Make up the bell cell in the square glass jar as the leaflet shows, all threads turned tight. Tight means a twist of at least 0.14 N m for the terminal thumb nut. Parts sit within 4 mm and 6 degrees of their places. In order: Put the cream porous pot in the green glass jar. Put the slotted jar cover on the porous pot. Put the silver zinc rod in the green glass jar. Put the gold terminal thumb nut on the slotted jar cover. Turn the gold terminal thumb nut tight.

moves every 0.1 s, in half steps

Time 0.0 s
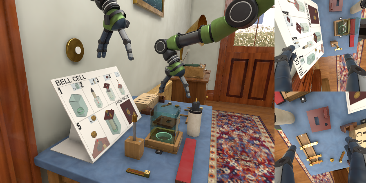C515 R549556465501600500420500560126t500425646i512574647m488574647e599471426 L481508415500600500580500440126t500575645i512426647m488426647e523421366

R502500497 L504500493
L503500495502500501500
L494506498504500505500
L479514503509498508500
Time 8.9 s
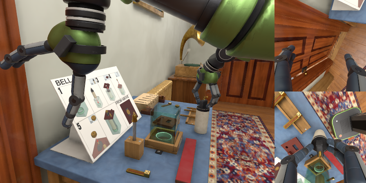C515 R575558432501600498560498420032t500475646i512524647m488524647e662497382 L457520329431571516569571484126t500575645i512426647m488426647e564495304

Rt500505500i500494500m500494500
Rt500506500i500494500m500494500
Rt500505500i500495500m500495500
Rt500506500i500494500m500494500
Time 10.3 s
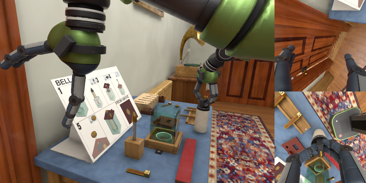C515 R575557432501600498560498420009t500487644i512513646m488513647e662497382 L457520329431571516569571484126t500575645i512426647m488426647e564495304

R492414495500510500500
R477384487500514500500
R460370476500520500500
R439370465500524500500
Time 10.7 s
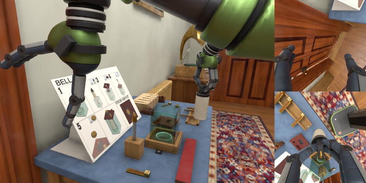C515 R571539430501600498553498415009t500487644i512513646m488513647e659497384 L457520329431571516569571484126t500575645i512426647m488426647e564495304

R423380454500528500500
R404398442498530499500
R391414436498530499500
R381436429498530499500
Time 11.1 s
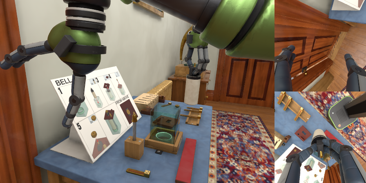C515 R556521421501600498538498407009t500487644i512513646m488513647e640497389 L457520329431571516569571484126t500575645i512426647m488426647e564495304

R376454426500528500500
R382476428500524500500
R396494436500518500500
R427510454499512502500
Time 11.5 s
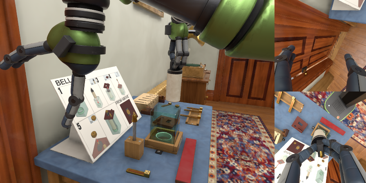C515 R535515409501600498523498403009t500487644i512513646m488513647e619491388 L457520329431571516569571484126t500575645i512426647m488426647e564495304

R457522474
R483526489
R498522496
R503514499
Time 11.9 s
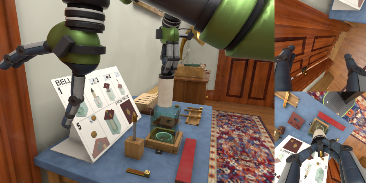C515 R529520405501600498521498402009t500487644i512513646m488513647e615490387 L457520329431571516569571484126t500575645i512426647m488426647e564495304

R503506499500500500500
hold
hold
hold
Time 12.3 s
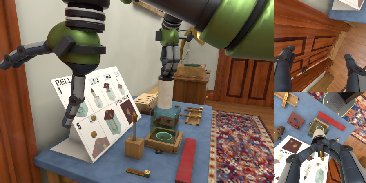C515 R528521405501600498521498402009t500487644i512513646m488513647e615490387 L457520329431571516569571484126t500575645i512426647m488426647e564495304

hold
hold
R506498502
Rt500528484i500475487m500475487
hold
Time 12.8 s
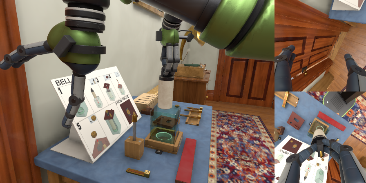C515 R529521405501600498521498402009t500487644i512513646m488513647e615490387 L457520329431571516569571484126t500575645i512426647m488426647e564495304

hold
R508510503496506502500
R511526502493516503500
R511550502493532503500
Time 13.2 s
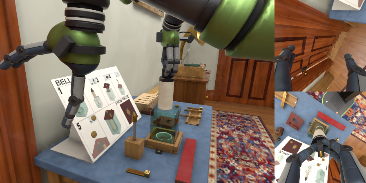C515 R529522406500600496517496402009t500487644i512513646m488513647e616490388 L457520329431571516569571484126t500575645i512426647m488426647e564495304

R507570500496548502500
R504586498499562502500
R502592497500570500500
R502584497500564500500
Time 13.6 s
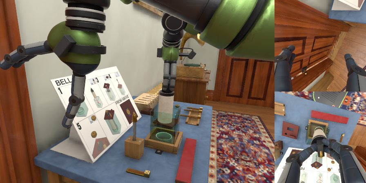C515 R530537405498600495483494402009t500487644i512513646m488513647e614490388 L457520329431571516569571484126t500575645i512426647m488426647e564495304

R504572498500554500500
R504554498500534500500
R504540498500518500500
R504532501
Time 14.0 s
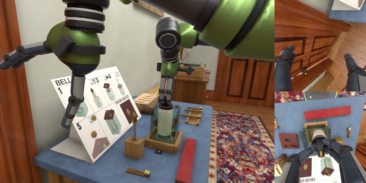C515 R530548405497600495460495409009t500487644i512513646m488513647e611488388 L457520329431571516569571484126t500575645i512426647m488426647e564495304

R503528499
R502526501
R503524499
R503516499
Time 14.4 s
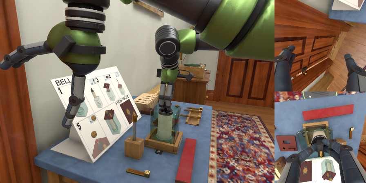C515 R530553405497600495459495409009t500487644i512513646m488513646e610488388 L457520329431571516569571484126t500575645i512426647m488426647e564495304

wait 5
R502498501
hold
hold
R502500501t500515493i500486494m500486494
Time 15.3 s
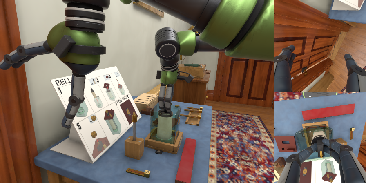C515 R529554405497600495459494409009t500486645i512513646m488513647e610488388 L457520329431571516569571484126t500575645i512426647m488426647e564495304

Rt500499500i500499500m500499500
Rt500499500i500501500m500501500
Rt500498500i500503500m500503500
Rt500497500i500504500m500504500
Rt500492500i500508500m500508500
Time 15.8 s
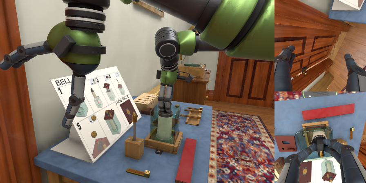C515 R529554405497600495459494409017t500483645i512517647m488517647e610488388 L457520329431571516569571484126t500575645i512426647m488426647e564495304

Rt500492500m500507500
R503502499t500495501
hold
hold
R503492499
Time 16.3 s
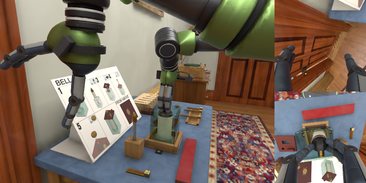C515 R529554405497600495459494409029t500476646i512523647m488523647e610488388 L457520329431571516569571484126t500575645i512426647m488426647e564495304

R503474499
R503450502500498500500
R503428507500492500500
R502430523501482498500
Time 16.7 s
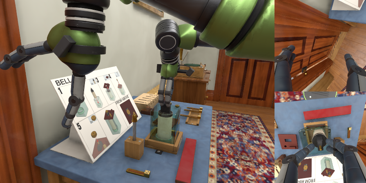C515 R529546405497600495461494408029t500476646i512523647m488523647e611488388 L457520329431571516569571484126t500575645i512426647m488426647e564495304

R500450548501468498500
R499484574502452497500
R499516593505436496500
R499538600505424496500
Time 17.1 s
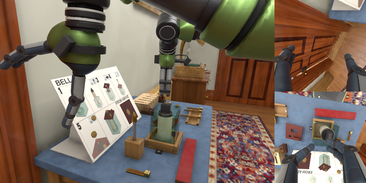C515 R529541416500600496485496401029t500476646i512523647m488523647e612489391 L457520329431571516569571484126t500575645i512426647m488426647e564495304

R499552600507418497500
R499558593507416497500
R500564588507414500500
R500570584509414501500
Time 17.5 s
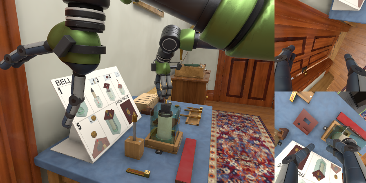C515 R528551433504600500535498406029t500476646i512523647m488523647e616490396 L457520329431571516569571484126t500575645i512426647m488426647e564495304

R499578585508414503500
R498584583508418503500
R500588577507428504500
R499582559506444506500
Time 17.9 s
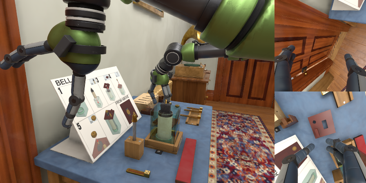C515 R527565447503600505576501435029t500476646i512523647m488523647e617490401 L457520329431571516569571484126t500575645i512426647m488426647e564495304

R502570537504464505500
R502552516502482504500
R502538504
R503524499
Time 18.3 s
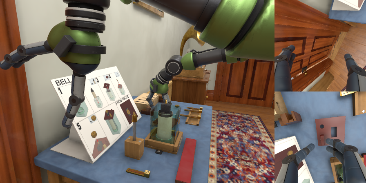C515 R527575452501600507585503448029t500476646i512523647m488523647e615488404 L457520329431571516569571484126t500575645i512426647m488426647e564495304

hold
R501506498
hold
hold
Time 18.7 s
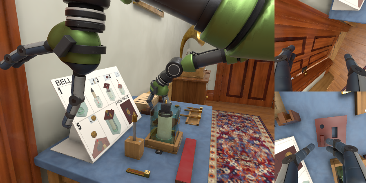C515 R527577452500600507585504448029t500476646i512523647m488523647e614488405 L457520329431571516569571484126t500575645i512426647m488426647e564495304

R503500499500498500500
hold
hold
hold
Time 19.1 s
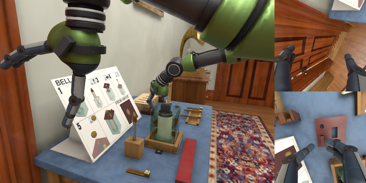C515 R527576452500600507586503449029t500476646i512523647m488523647e614488405 L457520329431571516569571484126t500575645i512426647m488426647e564495304

R504520498497500493500
R507538497494500487500
R508546496
R505542496
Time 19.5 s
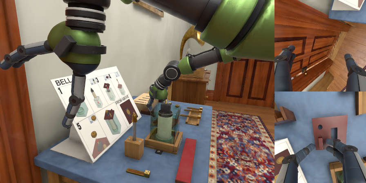C515 R528582451506600505586497449029t500476646i512523647m488523647e609485407 L457520329431571516569571484126t500575645i512426647m488426647e564495304

R504528498498500499500
hold
hold
hold
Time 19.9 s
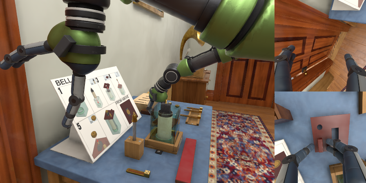C515 R528585451506600504586497449029t500476646i512523647m488523647e606483408 L457520329431571516569571484126t500575645i512426647m488426647e564495304

hold
hold
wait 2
R500502500
hold
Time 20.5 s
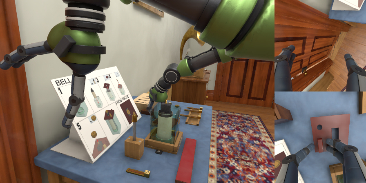C515 R528585451506600504586497449029t500476646i512523647m488523647e606483409 L457520329431571516569571484126t500575645i512426647m488426647e564495304

hold
hold
Rt500505500i500495500m500495500
Rt500506500i500494500m500494500
Rt500506500
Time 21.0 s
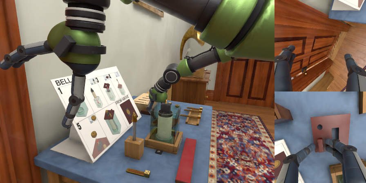C515 R528585451506600504586497449023t500480646i512520647m488520647e606482409 L457520329431571516569571484126t500575645i512426647m488426647e564495304

Rt500506500i500494500m500494500
Rt500506500i500494500m500494500
Rt500506500i500494500m500494500
Rt500501499i500497499m500497499
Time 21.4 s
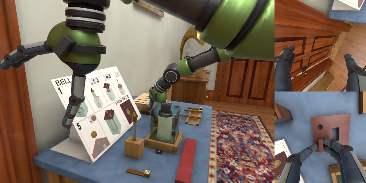C515 R528585451506600504586497449013t500485647i512515648m488515648e606482409 L457520329431571516569571484126t500575645i512426647m488426647e564495304

Rt500513494i500490496m500490496
Rt500523487i500482491m500482491
Rt500531481i500476488m500477488
R502498501
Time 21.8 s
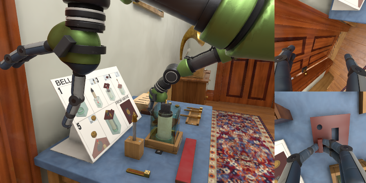C515 R528585451506600504586497449006t500488644i512512646m488512646e606482409 L457520329431571516569571484126t500575645i512426647m488426647e564495304

R502480501t500528484m500477489
R503460499t500527484
R503440499
R500428500502500504500
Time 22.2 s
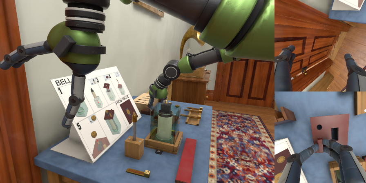C515 R528579451506600504586497449006t500489644i512512646m488512646e610486406 L457520329431571516569571484126t500575645i512426647m488426647e564495304

R493430500508500513500
R486436496512500522500
R489436483510500521500
R494426470503502509500
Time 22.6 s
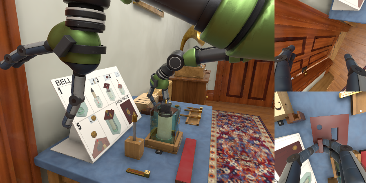C515 R526567451496599509585508449006t500489644i512512646m488512646e619490402 L457520329431571516569571484126t500575645i512426647m488426647e564495304

R502408446496506495500
R507392428489514483500
R508384412489532481500
R507386409489554483500
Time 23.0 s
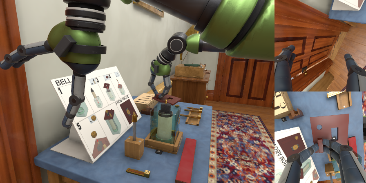C515 R527549439502600506581502442006t500489644i512512646m488512646e622492397 L457520329431571516569571484126t500575645i512426647m488426647e564495304

R503404416494574491500
R502424427496586495500
R499446440498592496500
R499462447499594497500
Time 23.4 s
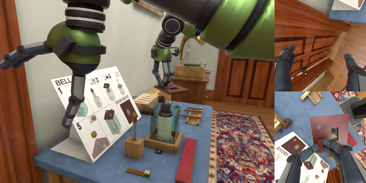C515 R527534426507600500545497411006t500489644i512512646m488512646e616490394 L457520329431571516569571484126t500575645i512426647m488426647e564495304

R499480454499594497500t500526485i500476488m500476488
R500498460499592497500
R501512472499588497500
R501522484501582498500
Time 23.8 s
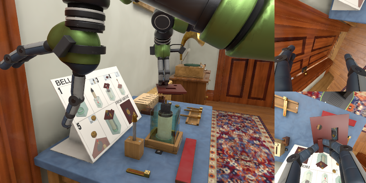C515 R527533418506600496491496400006t500489644i512512646m488512646e607486392 L457520329431571516569571484126t500575645i512426647m488426647e564495304

R502524494501564498500
R504524498500544500500
R504522501
R504522501498510499500
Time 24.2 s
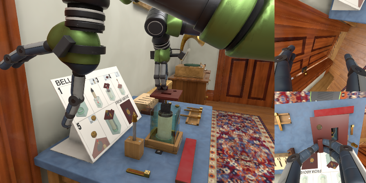C515 R527537417505600495461497408006t500489644i512512646m488512646e603484393 L457520329431571516569571484126t500575645i512426647m488426647e564495304

R502514501498502499500
hold
hold
hold
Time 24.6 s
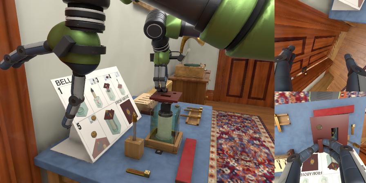C515 R527539417506600494460497408006t500489644i512512646m488512646e602483393 L457520329431571516569571484126t500575645i512426647m488426647e564495304

hold
hold
R506500499
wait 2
Rt500525486i500475487m500476487
hold
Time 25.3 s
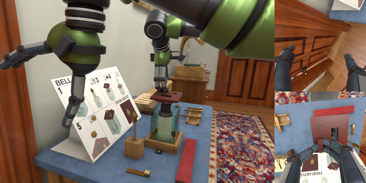C515 R527539417506600494460497408006t500489644i512512646m488512646e603483393 L457520329431571516569571484126t500575645i512426647m488426647e564495304

hold
R505512503495500504500
R507522504490500508500
R508528505490502508500
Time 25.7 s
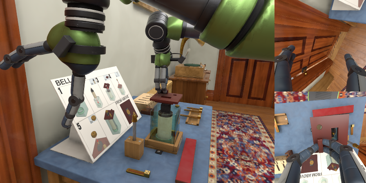C515 R527541418503600491460493409006t500489644i512512646m488512646e604484394 L457520329431571516569571484126t500575645i512426647m488426647e564495304

R506526502
R504524501
R503524499
R503526499
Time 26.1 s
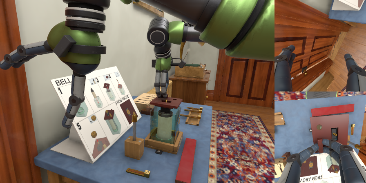C515 R527545418502599489460491409006t500489644i512512646m488512646e605485394 L457520329431571516569571484126t500575645i512426647m488426647e564495304

R503528499
R503528499
R503524499
R504516501
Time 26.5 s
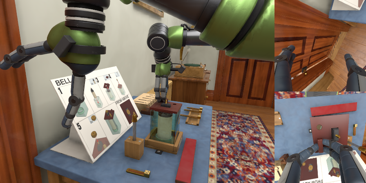C515 R527550418502599489460491409006t500489644i512512646m488512646e604484394 L457520329431571516569571484126t500575645i512426647m488426647e564495304

hold
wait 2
Rt500519491i500481491m500481491
Rt500507497i500493497m500493497
Rt500499500i500501500m500501500
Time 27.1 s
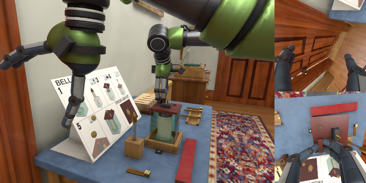C515 R527550418502599489460491409007t500488644i512513646m488513646e605484394 L457520329431571516569571484126t500575645i512426647m488426647e564495304

Rt500498500i500502500m500502500
Rt500497500i500503500m500503500
Rt500497500
R502502501i500502500
hold
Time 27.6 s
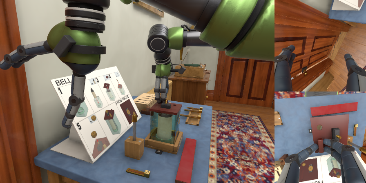C515 R528550418502599489460491409014t500485644i512517647m488516646e605484394 L457520329431571516569571484126t500575645i512426647m488426647e564495304

R502498501
R503484499t500499500
R501466498500498500500t500499500m500501500
R494456491502490501500t500498501i500501500
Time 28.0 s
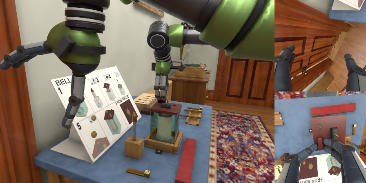C515 R527547418502599489460491409016t500484644i512517647m488517646e605484394 L457520329431571516569571484126t500575645i512426647m488426647e564495304

R484456480502478501500t500497501m500502500
R469464463501460503500
R455472449499442502500t500498501i500501500
R447482439498426503500
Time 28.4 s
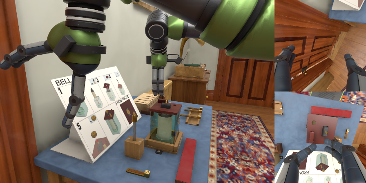C515 R521540411504599490486491401020t500481645i512518647m488518646e603484392 L457520329431571516569571484126t500575645i512426647m488426647e564495304

R445488438499418504500
R447494439498416506500
R449498440498416506500
R447502439497414505500
